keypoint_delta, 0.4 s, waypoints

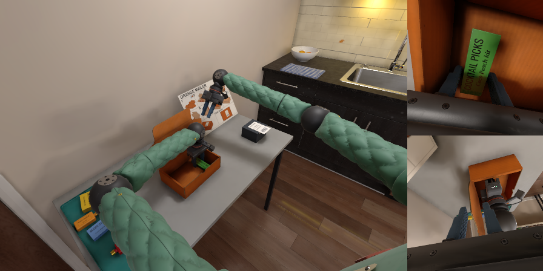R -10 588 951, -40 79 -46, 75 -1 -66, 29. L -59 799 806, 0 100 0, -68 0 -74, 49. Base. Camera 816, -2 61 79, 100 4 0

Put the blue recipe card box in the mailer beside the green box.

R500500500 L512420481 B500500500
